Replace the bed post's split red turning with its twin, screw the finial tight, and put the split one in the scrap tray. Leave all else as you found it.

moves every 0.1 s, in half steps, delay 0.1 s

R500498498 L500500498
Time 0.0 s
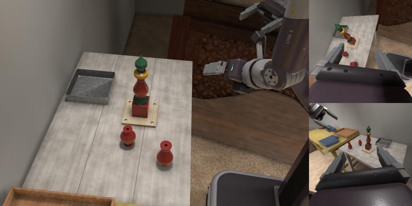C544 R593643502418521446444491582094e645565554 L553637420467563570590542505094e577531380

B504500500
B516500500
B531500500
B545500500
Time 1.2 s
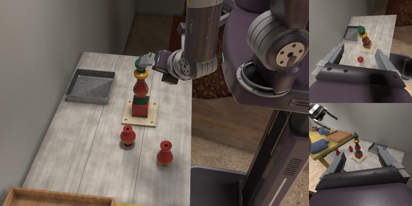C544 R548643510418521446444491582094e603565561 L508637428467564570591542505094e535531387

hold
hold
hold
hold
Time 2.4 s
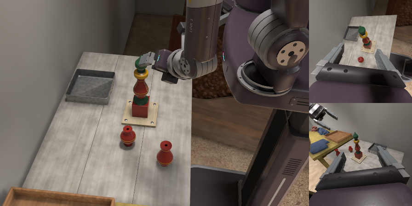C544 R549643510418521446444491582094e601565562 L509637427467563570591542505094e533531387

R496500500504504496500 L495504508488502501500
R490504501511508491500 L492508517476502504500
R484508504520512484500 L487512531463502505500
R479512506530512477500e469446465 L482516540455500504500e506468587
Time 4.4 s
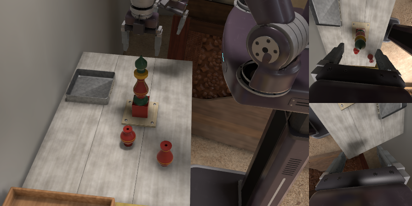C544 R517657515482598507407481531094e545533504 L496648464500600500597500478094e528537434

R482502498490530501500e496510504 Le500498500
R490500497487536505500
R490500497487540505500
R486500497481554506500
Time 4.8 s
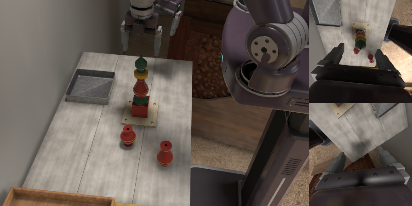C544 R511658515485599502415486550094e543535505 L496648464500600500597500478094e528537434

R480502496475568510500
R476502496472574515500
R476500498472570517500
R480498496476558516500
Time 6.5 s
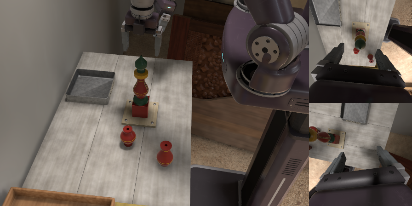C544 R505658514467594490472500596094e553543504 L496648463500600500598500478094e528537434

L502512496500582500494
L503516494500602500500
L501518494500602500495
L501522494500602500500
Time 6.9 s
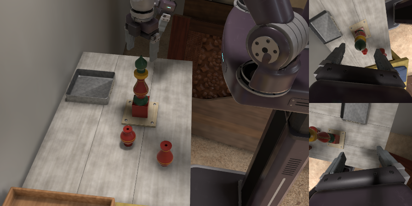C544 R504658514467594490472500596094e553543504 L496651463500600500571500429083e527538434

L501528494500602500494
L501532494500602502500
L503532494500602502497
L502526496500604500500
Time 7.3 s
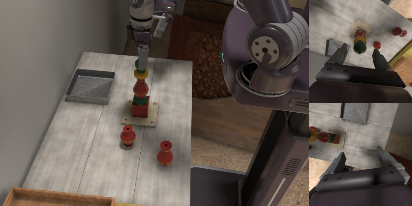C544 R504658514467594490472500596094e553543504 L496657462500600500505500400074e525542436

L502522496500604500496
L502522498500602500500
L502520498500602500500
L502514498500602500500
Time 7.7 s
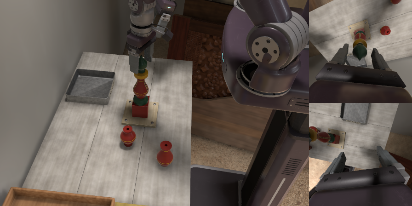C544 R505658514467594490472500596094e553543504 L496662462500600500443500418070e523545437

L500508498502602502500
L500504498502602502500
L502502496500596502460
L502500496498562500460
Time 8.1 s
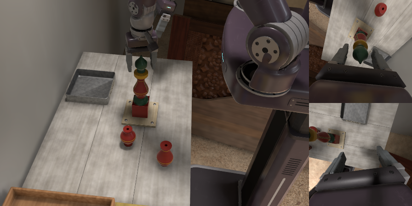C544 R505658514467594490472500596094e553543504 L496665462500600501401500486070e522547438

L502500498500524500460
L504500498500504500460
hold
hold
L504500498500484500500
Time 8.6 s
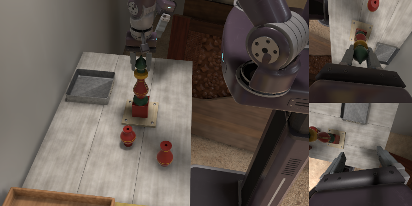C544 R504658514467594490472500596094e554543504 L496665462500600500400500505039e522547438

L504500498500464500500
L504500498500430500500
L504500498500402500500
L502498498500390500500
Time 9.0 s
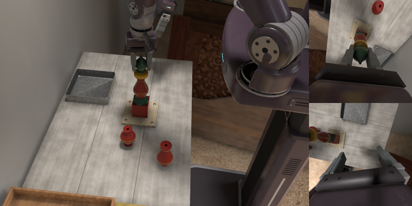C544 R505658514467594490472500596094e554543504 L496665462500600500402500480039e522547438

L502498498500388500500
L500498498502388500500
L500498498502388500500
L498498496502388498500
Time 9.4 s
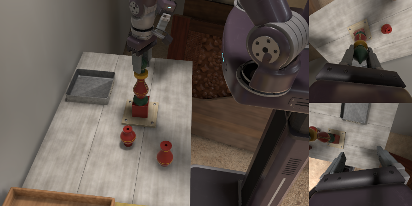C544 R505658514467594490472500596094e553543505 L496665462500600500438500422039e523547438

L498500496502388498500
L499500494502388500500
L499500494502388500500
L499500492502386500500
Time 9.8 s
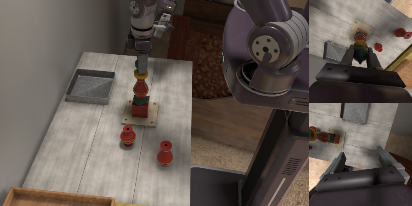C544 R505658514467594490472500596094e553543504 L497665463500600500523499403039e523548438

L499498490502386500500
L499498490500388500500
L499498488500388500500
L501498488500388500500
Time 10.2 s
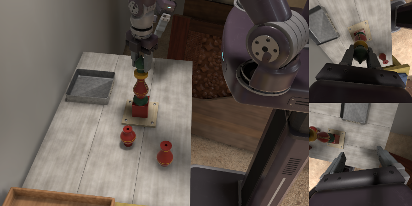C544 R505658514467594490472500596094e553543504 L496665463501600501587500450039e522548438

L501498486498388500500
L503498486498388500500
L505498486498396498500
L505500486498432498500
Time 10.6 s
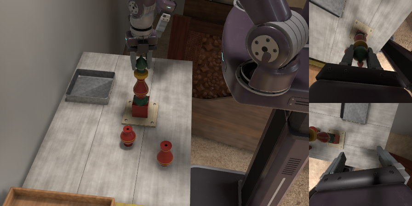C544 R504658514467594490472500596094e554542504 L496665463500600501596500527039e523547438

hold
hold
hold
L502498496500500500500
hold
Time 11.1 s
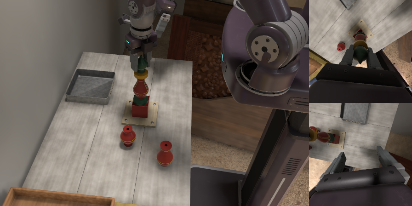C544 R504658514467594490472500596094e554542504 L495665463499600501584500555039e523547438

hold
hold
L502498498500500500500
hold
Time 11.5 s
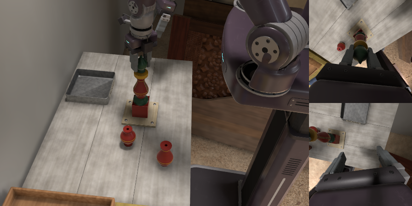C544 R504658514467594490472500596094e554543504 L495665463499600501583500555039e523548438

hold
hold
L502498498500508500514
L505498492498548500500
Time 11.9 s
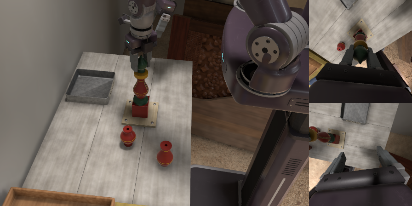C544 R504658514467594490472500596094e554543504 L495665463499600501583500555039e523548438

L507500489498588500500
L505500490498608500500
L502498496500614500500
L500498498500614500500
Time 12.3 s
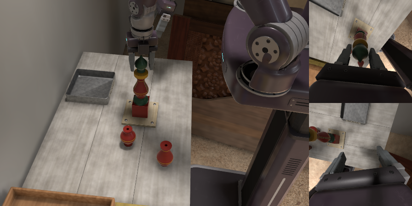C544 R505658514467594490472500596094e553543504 L496665462500600500600500506053e523548438

L500498498500614500500
L502498498500614500500
L502498500500614500500
L502498500500614502500
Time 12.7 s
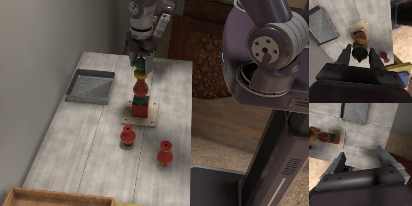C544 R504658514467594490472500596094e553543504 L496665462500600500572500431053e523548437

L502498498500614502500
L502498498500614500500
L500498498500614500500
L500498498500612500500
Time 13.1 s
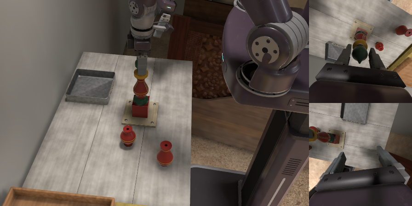C544 R505658514467594490472500596094e553543504 L496665462500600500498500400053e523548438

L502498498500614502500
L502498498500614502500
L502500498500614500500
L500500498498614500500
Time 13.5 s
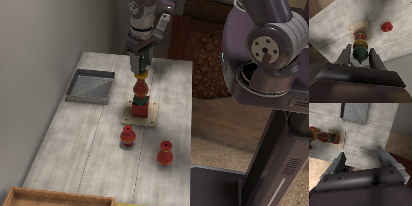C544 R504658514467594490472500596094e553543504 L496665462500600500426500433053e523548437

L500498498498614502500
L502498500500612502500
L502498500500612500500
L502498498500614500500
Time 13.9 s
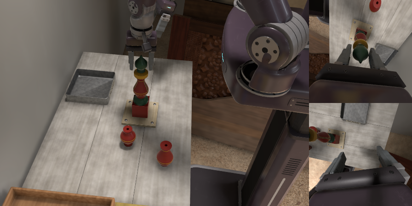C544 R504658514467594490472500596094e553543504 L496665463500600500400500509053e523548438

L502498498500614500500
L502498498500614502500
L500498498500614502500
L500498498500614500500
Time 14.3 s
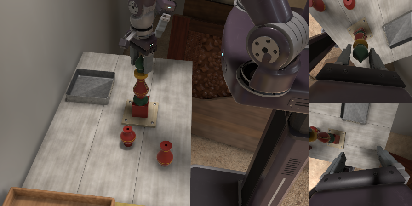C544 R504658514467594490472500596094e553543504 L496665463500600500438500579053e523548438

L502500498500614500500
L502500498500614500500
L502498498500598502481
L502498498500522500500
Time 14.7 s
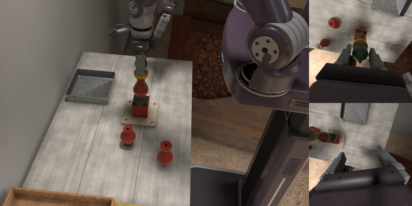C544 R504658514467594490472500596094e553543504 L496665463500600500516500599053e523548438

L502498500502440500500
L502498500502394500500
L502498500502384500492
L502498500502386500500
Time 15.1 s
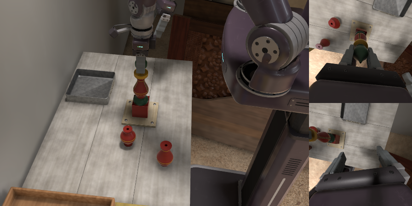C544 R504658514467594490472500596094e553543504 L496665463500600500495500600040e523548438

L502498500502386500500
L502498500502386500500
L502498500502384500500
L502498500502386500500
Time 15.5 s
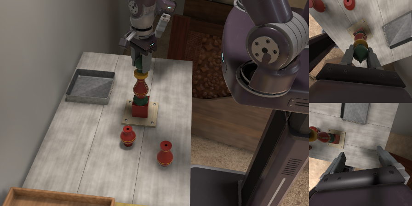C544 R504658514467594490472500596094e553543504 L496665463500600499423500564040e523548438

L502498500502386500500
L502498500502386500500
L502498500502386500500
L502498500502386500500
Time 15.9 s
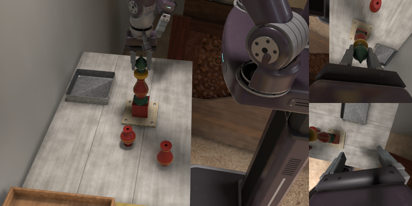C544 R504658514467594490472500596094e553543504 L496665463500600499401500488040e523548438

L502498500502384500500
L502498500502384500500
L502498500502386500500
L502498500502386500500
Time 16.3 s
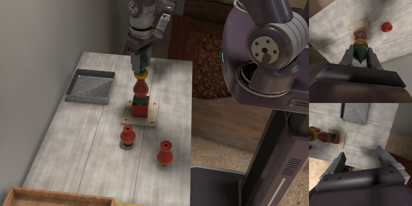C544 R504658514467594490472500596094e554543504 L496665463500600500442500419040e523548437

L502498500502386500500
L502498500502384500500
L502498500502386500500
L502498500502386500500
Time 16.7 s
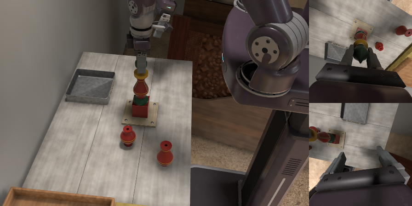C544 R504658514467594490472500596094e553543504 L496665462500600499520499402040e523548437

L502498500502386500500
L502498500502386500500
L502498500502386500500
L502498500502384500500
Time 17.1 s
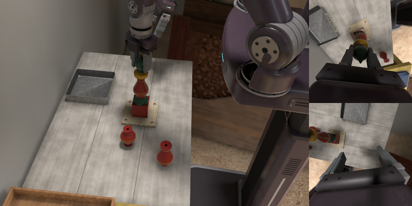C544 R504658514467594490472500596094e553543504 L496665462500600499585499447040e523548437

L502498500502384500500
L502498500502386500500
L502498500502394500500
L502498500500432500500
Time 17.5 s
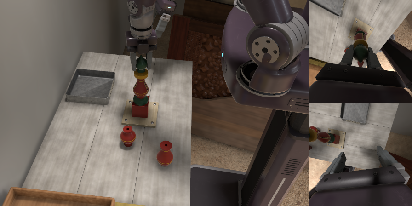C544 R504658514467594490472500596094e553543504 L496665462501600500596500527040e523548437

L502498500500472500500
hold
hold
L502498500500546502511
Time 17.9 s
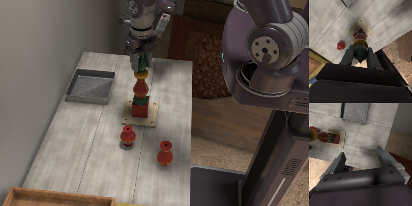C544 R504658514467594490472500596094e553543504 L496665462500600500583500555040e523548437

L502498500500592502500
L502498498500614500500
L502498498500616500500
L500498498500614500500
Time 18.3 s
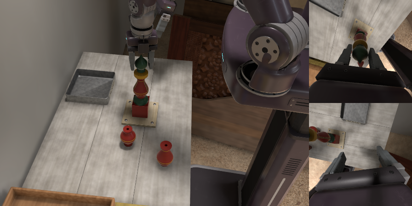C544 R505658514467594490472500596094e553543504 L496664463500600500600500506051e524548437

L500498498500614500500
L502498496500614500500
L502498496500614500500
L502500498500614500500
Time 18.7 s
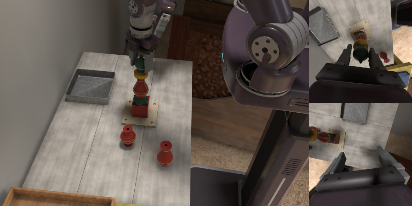C544 R504658514467594490472500596094e553543504 L496664463500600500572500431051e524548437

L502500498500614500500
L502498498500614502500
L502498496500614502500
L502498496500614500500
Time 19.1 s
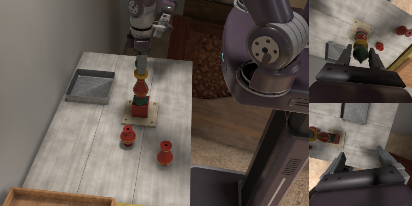C544 R504658514467594490472500596094e553543504 L496664463500600500499500400051e524548437

L502498498500614500500
L500498498500614500500
L502500498500614502500
L502500498500612502500
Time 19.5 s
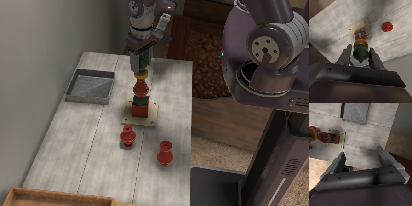C544 R505658514467594490472500596094e553543504 L496664463500600501433501426051e524548437

L502498498498614502500
L500498496498614500500
L500498498500614500500
L502498498500612500500
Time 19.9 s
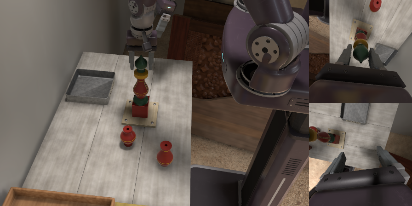C544 R505658514467594490472500596094e553543504 L496664463500600500400500509051e524549437

L502498498500614502500
L502498498500614502500
L502498498500614500500
L500498498500614500500
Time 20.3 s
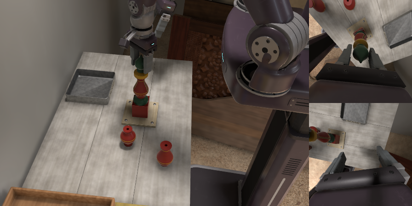C544 R504658514467594490472500596094e553543504 L496664463500600500438500579051e524549437

L500498498500614500500
L502498496500614502500
L502498496502598502484
L502498498502522500500
